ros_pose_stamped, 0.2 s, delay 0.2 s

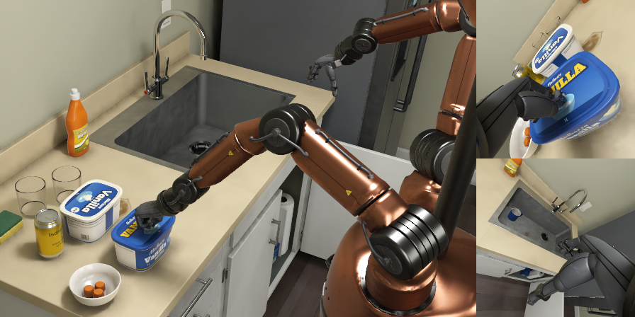R 397 -404 346, 0 0 -100, 91 -43 0, 81, tips 13 -10 103, 18 89 104, 3 90 105, -11 90 102. L 645 108 87, 5 -2 -100, -99 -15 -4, 0, tips 28 -53 88, 17 -35 53, 5 -34 54, -8 -31 50. Camera -24 1171 1138, 32 -77 -55, -90 -43 7
right_pose: {position: {x: 0.3972, y: -0.4044, z: 0.3464}, orientation: {x: 0.844, y: 0.536, z: -0.001, w: 0.002}}
right_gripper: {position: 0.0806}
right_thumb: {thumb_x: 0.0125, thumb_y: -0.0103, thumb_z: 0.1033}
right_index: {index_x: 0.0177, index_y: 0.0890, index_z: 0.1043}
right_middle: {middle_x: 0.0033, middle_y: 0.0896, middle_z: 0.1053}
right_ring: {ring_x: -0.0105, ring_y: 0.0899, ring_z: 0.1022}
left_pose: {position: {x: 0.6446, y: 0.1076, z: 0.0870}, orientation: {x: -0.758, y: 0.651, z: -0.024, w: 0.008}}
left_gripper: {position: 0.0000}
left_thumb: {thumb_x: 0.0280, thumb_y: -0.0525, thumb_z: 0.0883}
left_index: {index_x: 0.0172, index_y: -0.0353, index_z: 0.0534}
left_middle: {middle_x: 0.0046, middle_y: -0.0342, middle_z: 0.0535}
left_ring: {ring_x: -0.0084, ring_y: -0.0313, ring_z: 0.0495}

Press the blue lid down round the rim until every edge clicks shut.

right_pose: {position: {x: 0.3985, y: -0.4045, z: 0.3458}, orientation: {x: 0.844, y: 0.536, z: -0.002, w: 0.002}}
left_pose: {position: {x: 0.6429, y: 0.1077, z: 0.0909}, orientation: {x: -0.758, y: 0.652, z: -0.014, w: 0.004}}
left_thumb: {thumb_x: 0.0292, thumb_y: -0.0444, thumb_z: 0.0954}
left_index: {index_x: 0.0175, index_y: -0.0356, index_z: 0.0533}
left_middle: {middle_x: 0.0046, middle_y: -0.0342, middle_z: 0.0534}
left_ring: {ring_x: -0.0086, ring_y: -0.0305, ring_z: 0.0503}
